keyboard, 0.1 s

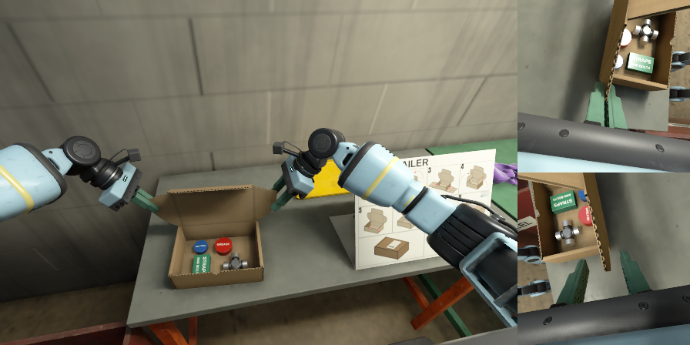R 43 471 447, -56 83 -7, -9 2 100, 43. L -278 471 421, 56 82 4, 9 -1 -100, 2. Base. Head -10 40. Camera 635, 0 64 77, 100 0 0

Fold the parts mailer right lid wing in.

R> x37 L> x2
